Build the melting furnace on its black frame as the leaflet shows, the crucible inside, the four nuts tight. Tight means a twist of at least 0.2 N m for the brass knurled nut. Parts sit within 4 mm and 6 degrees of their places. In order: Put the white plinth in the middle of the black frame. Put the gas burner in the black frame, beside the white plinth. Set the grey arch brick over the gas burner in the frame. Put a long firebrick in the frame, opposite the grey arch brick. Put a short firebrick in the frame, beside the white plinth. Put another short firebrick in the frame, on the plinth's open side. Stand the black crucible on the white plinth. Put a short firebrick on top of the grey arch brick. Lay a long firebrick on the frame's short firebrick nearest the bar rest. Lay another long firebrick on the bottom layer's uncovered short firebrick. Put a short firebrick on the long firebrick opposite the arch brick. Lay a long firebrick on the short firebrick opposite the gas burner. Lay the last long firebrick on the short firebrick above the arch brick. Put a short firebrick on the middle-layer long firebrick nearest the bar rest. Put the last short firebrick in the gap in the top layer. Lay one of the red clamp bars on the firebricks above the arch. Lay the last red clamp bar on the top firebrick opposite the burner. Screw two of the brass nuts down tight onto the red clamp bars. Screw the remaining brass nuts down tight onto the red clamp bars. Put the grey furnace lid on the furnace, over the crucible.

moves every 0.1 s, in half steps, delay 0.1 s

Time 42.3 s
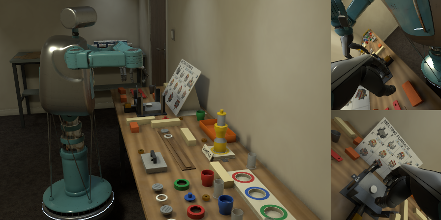C519 R458630761499600495597502522050t515515624i521579626m504579626e459582689 L429639804504600500478501597039t515480624i521426625m504426625e379613878

hold
hold
hold
B500499500
B500495500
B499488500
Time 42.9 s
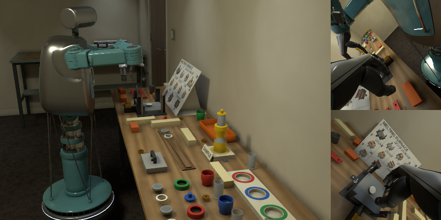C519 R458629761499600495597502522050t515515624i521579626m504579626e459581688 L429639804504600500478501597039t515480624i521426625m504426625e380613877

B499482500
B499477500
B499471500
B499466500
B499461500
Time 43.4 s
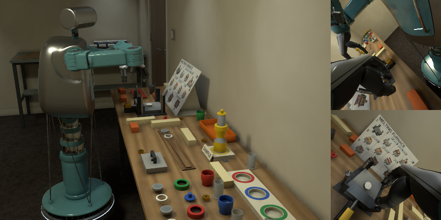C519 R460629749499600494597502522050t515515624i521579626m504579626e462581674 L432639792504600500478501597039t515480624i521426625m504426625e382613864

B499456499
B498451499
B498447500
B498444500
B498440500
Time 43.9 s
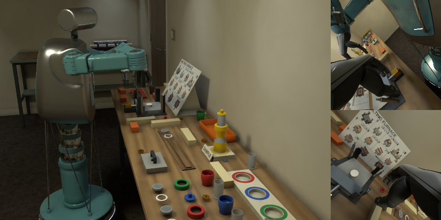C519 R466629722499600495598502522050t515515624i521579626m504579626e468581647 L437639765504600500478501597039t515480624i521426625m504426625e388613837

B498437499
B498434499
B497432500
B497430500
R499500498 B498429500
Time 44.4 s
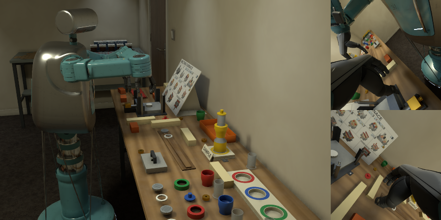C519 R473629686499600495598502522050t515515624i521579626m504579626e475581610 L445639730503600500478501598039t515480624i521426625m504426625e396613800

B498429499
B497428499
B497428500
B498429500
B498430499
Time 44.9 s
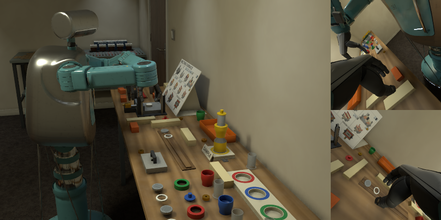C519 R481629647499600495598502522050t515515624i521579626m504579626e483581571 L453639690504600500478501598039t515480624i521426625m504426625e404613761

B497432499
B497434500
B498436500
B498439500
B498443499
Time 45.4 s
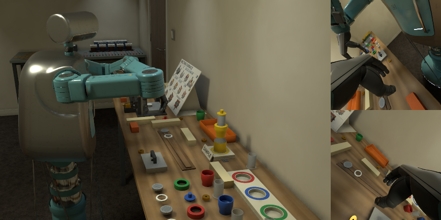C519 R489629610499600495598502522050t515515624i521579626m504579626e490581535 L460639654504600500478501598039t515480624i521426625m504426625e412613725

B498446499
B498450500
B499455500
B499460500
B499465500
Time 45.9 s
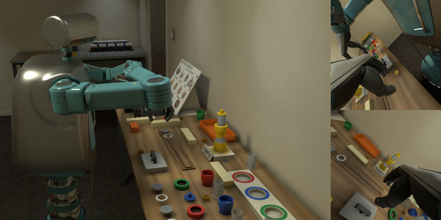C519 R494629582499600495598502521050t515515624i521579626m504579626e495581508 L466639626504600500478501598039t515480624i521426625m504426625e417613699

B499471500
B499476500
B499481500
B499487500
B500493500
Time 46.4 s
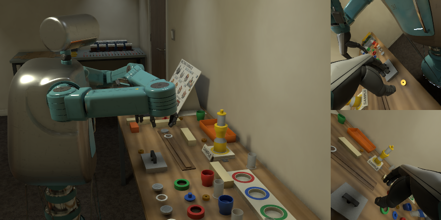C519 R497629569499600495598502521050t515515624i521579626m504579626e498581496 L469639612503600500478501598039t515480624i521426625m504426625e420613687

B500498497
B500501486
B500501471
B500500457
B500499445
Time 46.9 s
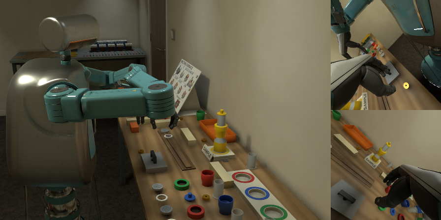C519 R498629562499600495599502515050t515515624i521579626m504579626e492581488 L472639607504600499484501599039t515480624i521426625m504426625e430613684

B500499437
B500500432
B500500432
B500500435
B500500442
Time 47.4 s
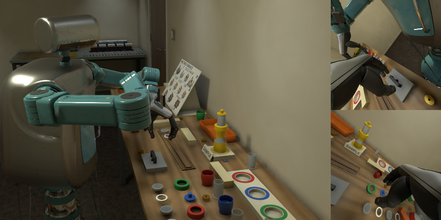C519 R496629535498600495600502491050t515515624i521579626m504579626e472581464 L482639585503600499509501600039t515480624i521426625m504426625e461613670

B500500452
B500500466
B500500481
hold
hold
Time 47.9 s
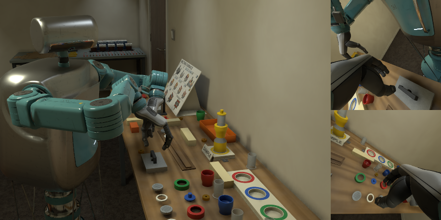C519 R492629521497600496597502477050t515515624i521579626m504579626e461581456 L485639573503600498523501597039t515480624i521426625m504426625e473613661

hold
hold
hold
R508510480500502500500t500497500i500503500m500503500 L509502499500492500500t500505500i500495500m500495500
R516520457502504499500 L519504496500484500500t500509500i500491500m500492500
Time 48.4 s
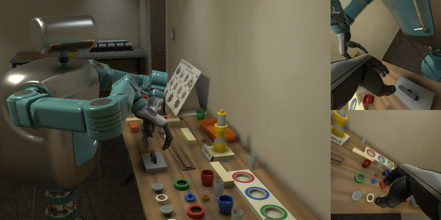C519 R492630520497600496597502477051t516514624i521579626m504580626e460582455 L486639573503600498521501598040t515481624i521426625m504425625e473613662

R526532430502506499500 L530508493500476500500t500508500i500492500
R531538413502508499500 L536510491500468500500
R534544404502510499500 L540510491500464500500m500498500
R536546400503510498500e441522439 L543510491500462500500
R536546400502510496500e442518448 L545510490500462500500
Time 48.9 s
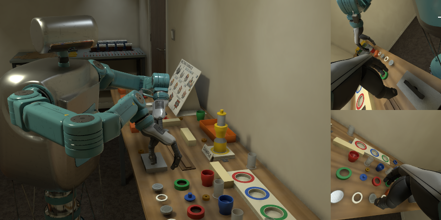C519 R501640498498600498595502470055t515512624i521582626m504582626e448588439 L495641571503600499492501600055t515489624i521418625m504418625e473614660

R536546400500510497500e447518457 L545510490500462500500
R536546400502510499500e453516465 L543510491500462500500
R536546400502510499500 L544512493500462500500
R534542407500508497500 L546512492500462500500
R531536416500508497500 L543510491500462500500
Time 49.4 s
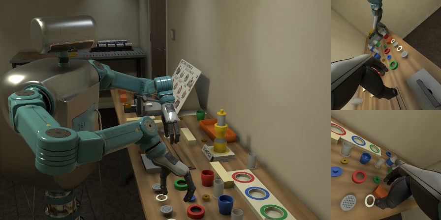C519 R510652472499600499592501462055t515512624i521582626m504582626e436593430 L507644569502600500458501591056t515489624i521418625m504418625e475617656

R523528434500506497500 L543510491500464500500
R518520453500504497500 L543512491499464498500
R508512474 L543512491499462498500
L543512491500462500500
L545510490500462500500
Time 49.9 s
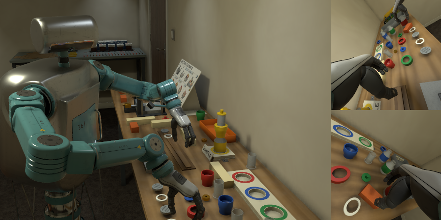C519 R514657461500600500591500459055t515512624i521582626m504582626e433595429 L518647566502600501430501571056t515489624i521418625m504418625e478620650

L543510491500462500500
L543510491500462500500
L543512491500462500500
L543512491500462500500
L543510491499462498500
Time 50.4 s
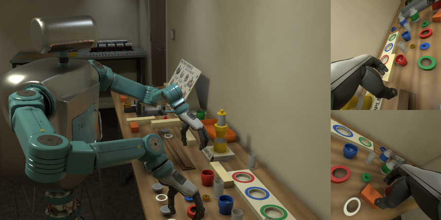C519 R514657461500600500591500459055t515512624i521582626m504582626e433595429 L530650564500600501410500543056t515489624i521418625m504418625e482623640

L543510491499462498500
L543510491500464500500
L545510490500464500500
L545512490500462500500
L544512493500462500500e513494453
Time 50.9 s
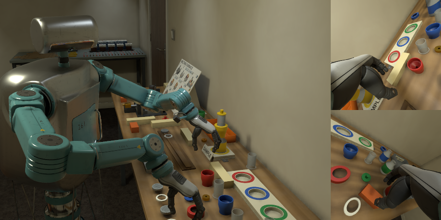C519 R514657461500600500591500459055t515512624i521582626m504582626e433595429 L542653561500600500400500510056t515489624i521418625m504418625e486624627

L543510491500464497500e513490453
L539510492500466497500
L534508493500470500500
L528506494500476500500
L519504496499482498500
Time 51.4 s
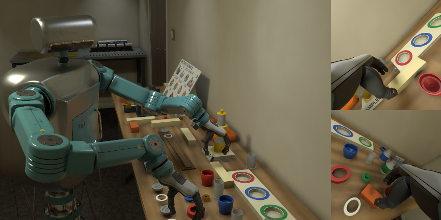C519 R514657461500600500591500459055t515512624i521582626m504582626e433595429 L552656560500600500402500481056t515489624i521418625m504418625e489622616

L510504497
L504502499500496500500
hold
hold
hold
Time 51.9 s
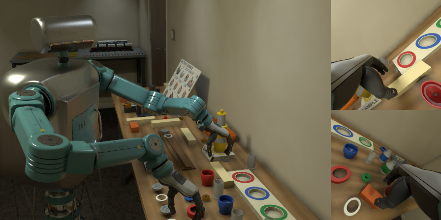C519 R514657461500600500591500459055t515512624i521582626m504582626e433595429 L553656559500600500403500476056t515489624i521418625m504418625e489622614

R498518501501504502500 L499518498500502500500
R498538504501508502500 L499538496
R498554504500508500500 L501554494500502500500
R498558501 L502560496
R498556501500502500500e509520509 L499558498
R498546501 L500546500
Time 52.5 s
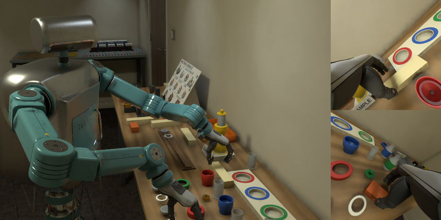C519 R514668462500600500589500454055t515512624i521582626m504582626e435600431 L553668558500600500403500477056t515489624i521418625m504418625e486627613

R500526500 L500526500
L500508500
R500500500
hold
hold
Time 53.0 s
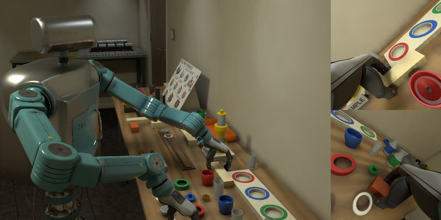C519 R513673462500600500589501454055t515512624i521582626m504582626e435602431 L553672558500600500403500477056t515489624i521418625m504418625e485628612

Rt500506500i500495500m500495500 Lt500494500i500505500m500505500
hold
Rm500495500 Li500505500m500505500
Rt500504500i500494500m500495500 Lt500496500i500505500m500505500
Rt500504500i500494500m500495500 Lt500496500i500505500m500505500
Ri500494500m500495500 Lt500496500i500505500m500505500
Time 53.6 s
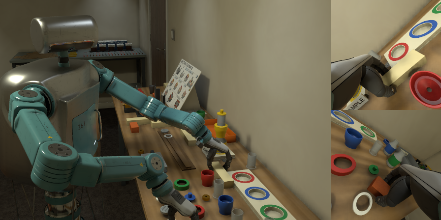C519 R513673462500600500589501454041t516519625i521574626m504574626e435602431 L553672558500600500403500477041t515482625i521425625m504425626e485628612

Rt500504500i500494500m500494500 Lt500496500i500505500m500505500
Rt500499500i500499500m500494500 Lt500501500i500505500m500505500
Rt500504499i500496499m500499499 Lt500497499i500502499m500502499
Rt501514497i500491497m500497498 Lt501487497i500507498m500503498
Rt501524494i500486496m500495497 Lt501476495i499511497m500505498
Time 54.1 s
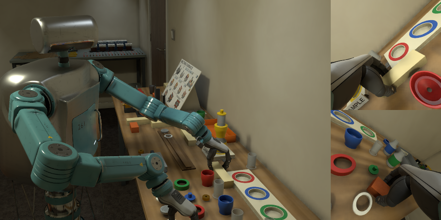C519 R513673462499600500589501454037t516519624i521570625m504571625e435602431 L553672558500600500403500477036t515481624i521429625m504429625e485628612

Rt502525494i500485496m500493498 L500500500t502475494i499513497m500507498
R500496500m500493498 L500498500i499514497m500508498
R500492500t502524494i499485496 L500492500i500515497m500509498
R500480500m500492498 L500480500i500515496
R497466500i499484496 L498466501t502477494
